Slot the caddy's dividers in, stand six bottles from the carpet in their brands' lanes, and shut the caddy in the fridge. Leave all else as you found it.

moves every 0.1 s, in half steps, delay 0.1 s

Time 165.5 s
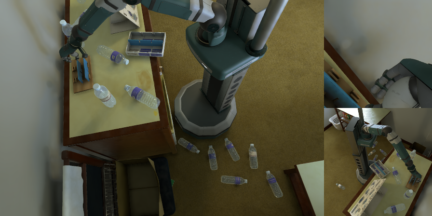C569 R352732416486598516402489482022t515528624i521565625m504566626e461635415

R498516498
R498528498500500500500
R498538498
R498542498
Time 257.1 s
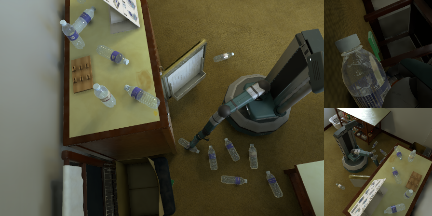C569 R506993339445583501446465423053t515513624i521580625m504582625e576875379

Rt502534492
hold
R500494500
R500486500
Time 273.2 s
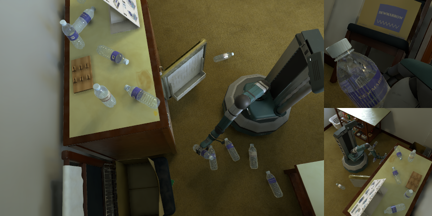C569 R529933318474579444413456478053t512512624i521579625m504581626e595826379

R411448579481530490500t505533493
R411450579479530492500
R411450581479528492500
R411452581479528492500
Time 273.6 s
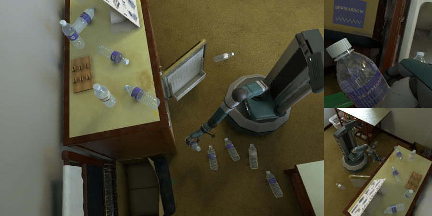C569 R510923334467571438408461505053t513512624i520579625m504581626e592822389

R411450581477528495500
R411454581475528495500
R411456581473526495500
R411462581471526495500
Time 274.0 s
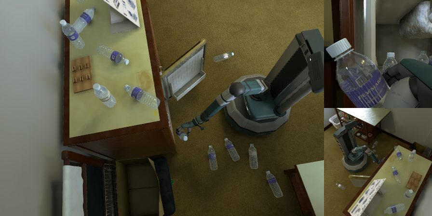C569 R490912350457561434410469530053t513512624i520579625m504581626e588821398

R409470583469526496500
R409482585466526498500
R409496585462526499500
R415510579456526499500
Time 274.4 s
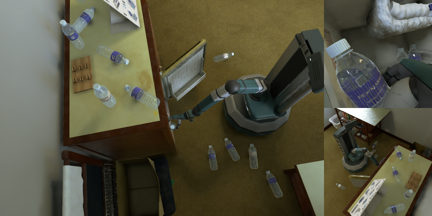C569 R470908367445544429417483554053t513512624i520579625m504581626e581828405

R420520568456522501500
R429520547464516502500t505534492
R438516523474510501500
R444510505486504500500
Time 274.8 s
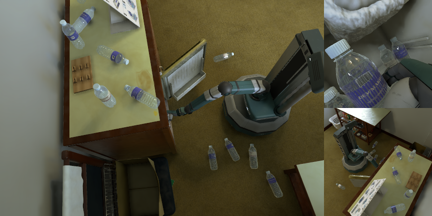C569 R454912376436525427425500566053t513512624i520579625m504581626e572841407

R448506490
R454500483
R460502483500498502500
R470500485t506533493m500487497
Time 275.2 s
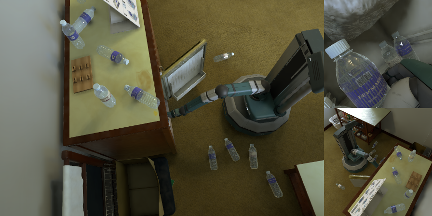C569 R443913373436523427425501566053t513512624i520579625m504581626e569852406

R481500490
hold
hold
R500496500500500500500
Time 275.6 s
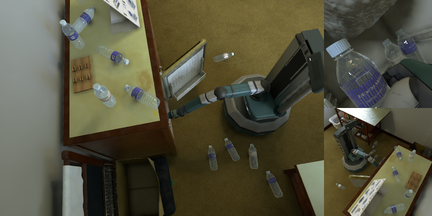C569 R441913372436523427425501566053t514512624i520579625m503581626e568855406

hold
hold
R498500502504500498500
R498502504507500493500
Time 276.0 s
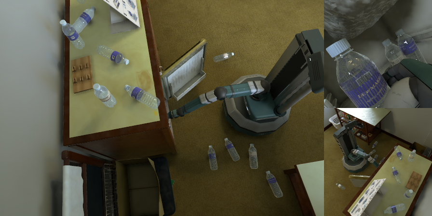C569 R440913372436524427425501566053t514512624i520579625m503581626e568855406

R499508506507500491500
R499516508507500493500
R499526506505500495500
R498530502
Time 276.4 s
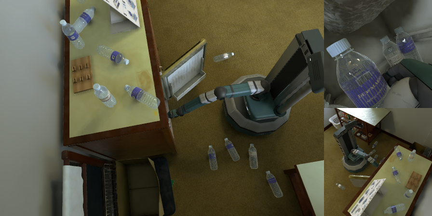C569 R440918373438531428425501566053t514512624i520579625m503581626e568856406

R500532500
R502534502
R500528500
R500528500
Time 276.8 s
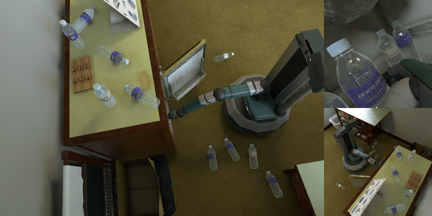C569 R440925373438531428424501566053t514512624i520579625m503581626e567862406

R500520500
R500512502
hold
hold
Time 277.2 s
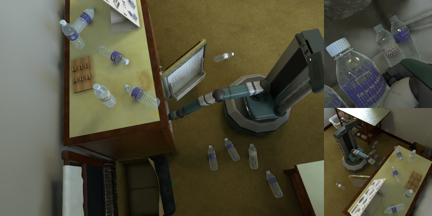C569 R440928373438531428424501566053t515512624i520579625m504581626e566865406

hold
R500502500t501517498i500489499m500494499
R498498500t499500500i499500500m499500500
R498498500t500498500i500502500m500502500
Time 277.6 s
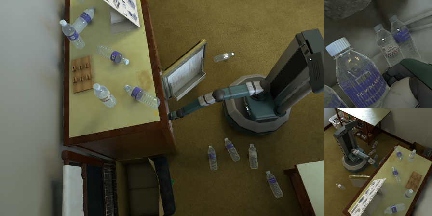C569 R440928373438531428424501566055t515510625i521580625m503581626e566865406

R496498500t500497500i500504500m500504500
R496500502t501492500i500510500m501510500
Rt501492500i500511500
R498498502i500506500m500505500
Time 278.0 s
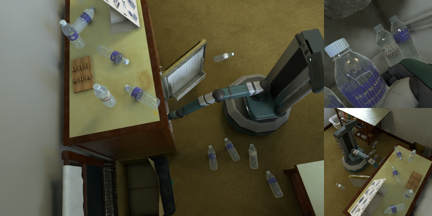C569 R439928373438531428425501566071t515503625i520589626m504590626e566865406

R496498502m500501499
Ri501499500
Rt500499500
Rt500500499
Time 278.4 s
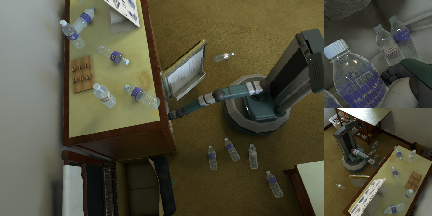C569 R439928374438531428425501566075t515501625i521590625m504591625e566866407

Rt500501499
hold
Rt501502500
hold
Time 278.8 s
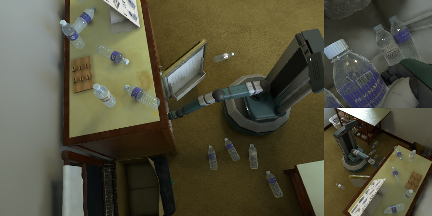C569 R439928374438531428425501566074t515502624i521590625m504591625e566866406

R500500502
R505500507
R512498515500502500500t500502501
R524494529498504500500
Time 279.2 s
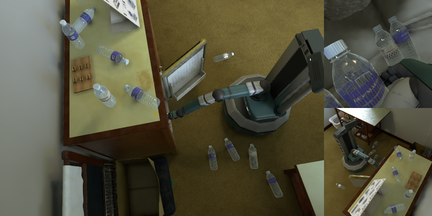C569 R440928375437531429425501566073t516502624i521590625m504591625e566864407

R537490540500504500500
R553486540506502497500
R566486532513500492500
R575490505523492489500t500499500
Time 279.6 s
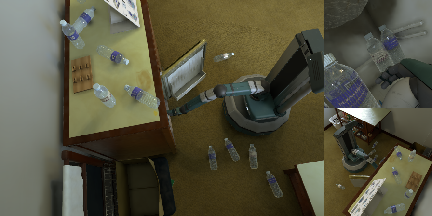C569 R451926384437535431427500568071t515504625i521590625m504591625e569849410

R582496474532484484500
R584502442538476481500
R585506419540470481500
R579510406538466483500
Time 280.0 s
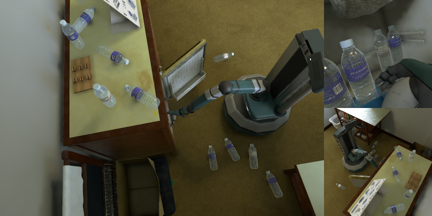C569 R469927374453560435417493555072t515503625i521590625m504591625e576834406

R574512398539464485500
R570514393539460487500
R568514391537458490500
R568516395537458492500
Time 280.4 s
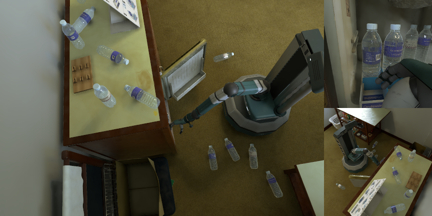C569 R485931353476580445404489526072t515503625i521590625m504591625e582829398

R572516399536456494500
R581518404536454496500
R590520411534454498500
R595520420530454500500
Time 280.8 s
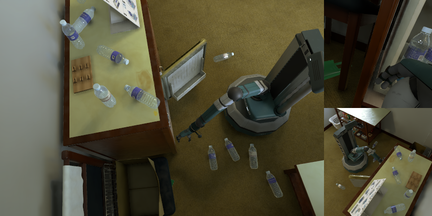C569 R503935334494593464401489490072t515503625i521590625m504591625e588827389

R602520427529454503500
R607522435529452505500
R612524440529452505500
R612524446527450507500
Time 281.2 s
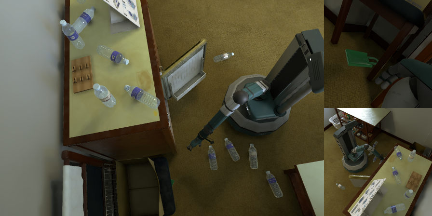C569 R526940322500599484412492453072t515503625i521590625m504591625e595824381

R615522450527448507500
R617524454527448507500
R620524455525446509500
R622526459525444509500
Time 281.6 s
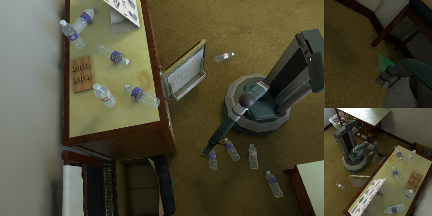C569 R550945313495600504438500422072t515503625i521590625m504591625e604822374

R622526463527442509500
R623526467525440509500
R623524471525438509500
R622526477525438509500
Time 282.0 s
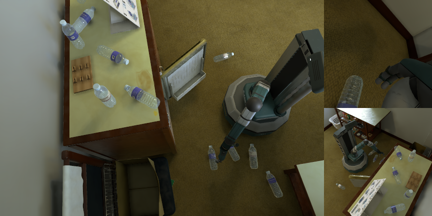C569 R576951307482597518478514403072t515503625i521590625m504591625e614821367

R618526480523438509500
R619526484521438510500
R617524488521436510500
R614524490521436510500
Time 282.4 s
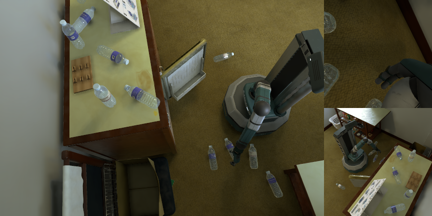C569 R600956305464591521522531407072t515503625i521590625m504591625e625822360

R612524493521436510500
R612524497519436510500
R609524501519436508500
R607522505517436508500
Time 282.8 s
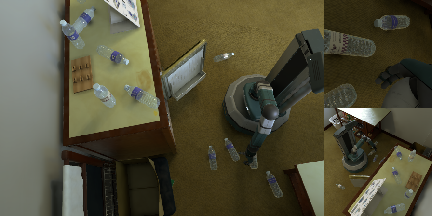C569 R622961304448585513559546434072t515503625i521590625m504591625e637825355

R608522509515436508500
R607524515515436508500
R605526518513436509500
R597524523509440507500
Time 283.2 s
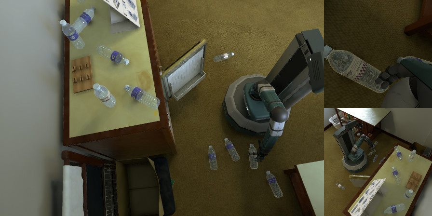C569 R644966306441581494579556474072t515503625i521590625m504591625e651827351

R585522524507446505500
R565516518502460504500
R542510513502474502500
R521504508502488502500
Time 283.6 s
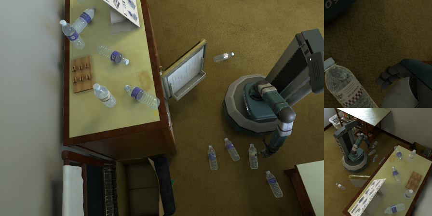C569 R658970310442579478580559502072t515503625i521590625m504591625e660829351

R508502503500496500500
hold
hold
R496508500500502500500t500498500i500502500m500501500
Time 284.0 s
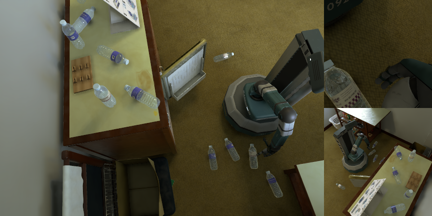C569 R659970310443579477580559503072t515503625i521590625m504591625e661829351

R490520499500504500500
R484538500500506500500
R480552498498506500500
R476558499498506500500
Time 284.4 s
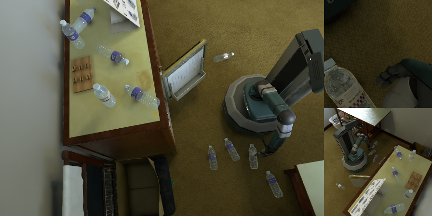C569 R656978310442579479581559500075t515502625i521592625m504592625e659836347

R473556497498508500500
R473548495498508500500
R475538495500506500500
R483526496500504500500
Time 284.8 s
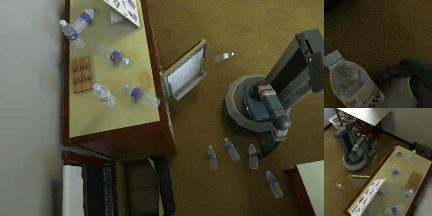C569 R650989309441579482580559496075t515502625i521592625m504592625e656845343

R490516497
R494506499
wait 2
R492506499t500503500i499495500m500495500
hold
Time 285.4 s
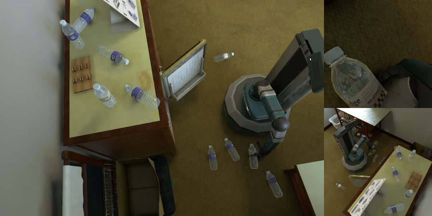C569 R650990309441579482580559495074t515502625i522590626m504592625e656847342

R492506499t500503500m500495500
R492506499t500503500i500495500m500495500
Rt500503500i500495500m500495500
R494506501t500503500i500495500m500495500
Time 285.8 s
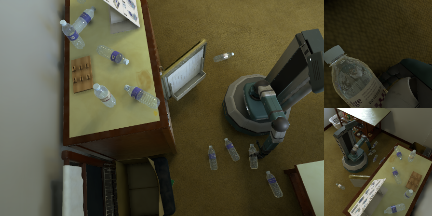C569 R649991309441579482580559495064t515505625i521584625m504585625e655848342

Rt500503500i501500500m500495500
R494504501t500504500i500497500m500499500
Rt501518499i500489499m500496499
Rt501530496i500481497m500492498
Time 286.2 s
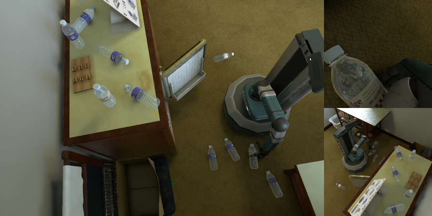C569 R649991309441579482580559495061t515507625i521582625m504582625e655848341

Rt502533495i500479497m500490498
Rt502534494i500477496m501487498
Rt503534493i500477496m501487498
hold
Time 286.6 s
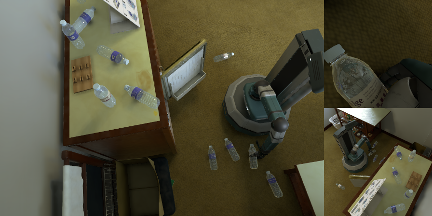C569 R649992309441579482580559495055t515510625i521579625m504580625e655848341

hold
hold
R500492500
R500478500
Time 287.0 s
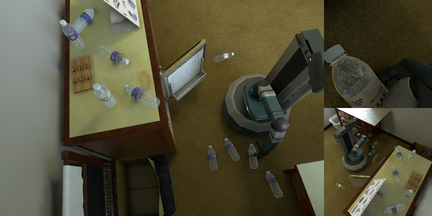C569 R649992309441579482580559495054t515510625i522580625m504580625e655848342

R500454498500502500500
R496432497498504500500
R485416490496514498500
R468414484492526497500
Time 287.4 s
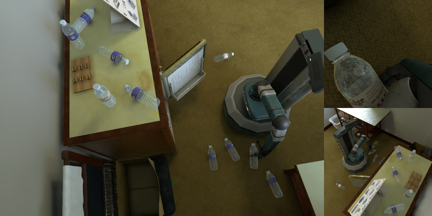C569 R648981309441579483580559492054t516511624i522580625m505581625e653837346

R444428483487542493500
R422444487485554492500
R409452499485560490500
R405456513483564490500
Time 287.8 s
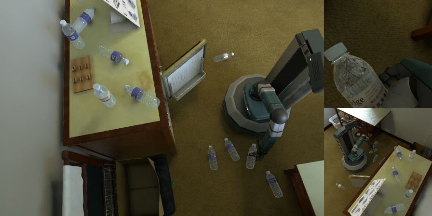C569 R635967306441581496575552460054t516511624i522580625m505581625e643826353

R403460530483564490500
R403460544483564490500
R405460552481564490500
R406460556481564490500
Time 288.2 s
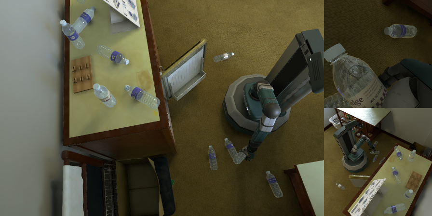C569 R615959314450586512549539422054t516511624i522580625m505581625e632818361

R406460558481564490500
R406460560481564490500
R407460562479564490500
R405460564477564493500
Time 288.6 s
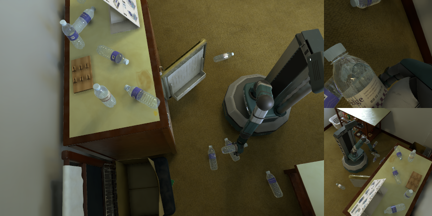C569 R597951326466592519508523403054t516511625i522580625m505581625e622811373

R405462564477562493500
R407462564477562493500
R407460565475562493500
R408460569473562495500
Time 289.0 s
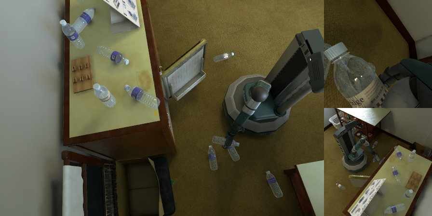C569 R578943338481597514463506407054t516511625i522580625m505581625e616806385

R406460570471562497500
R406460572469560498500
R406460572468560498500
R406460574466558500500
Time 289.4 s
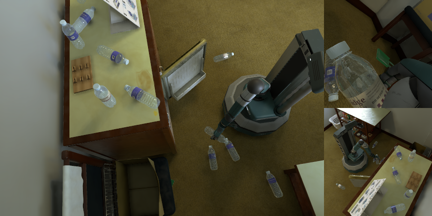C569 R559935352488599499425490435054t516511625i522580625m505580625e611804396

R404460574464556502500
R404458576464556502500
R404458576462554505500
R404460576459552507500
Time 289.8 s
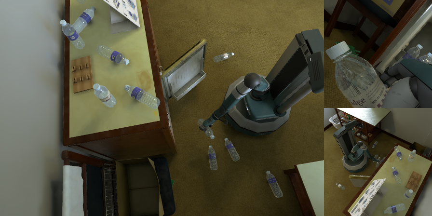C569 R539926366483596477405478477054t516510625i522580625m505580625e608803404

R404462576459550509500
R402460576457548511500
R402460572455544511500
R402462570455540513500
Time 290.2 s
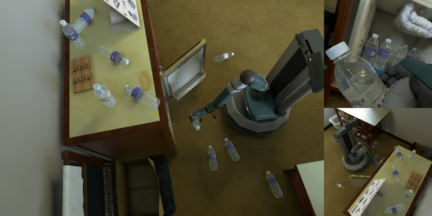C569 R518918380465583457406472521054t516510625i522580625m505580625e601806411

R399464568456538515500
R399470564454534516500
R396476557454530518500t504533493i498477495
R391482551454526518500
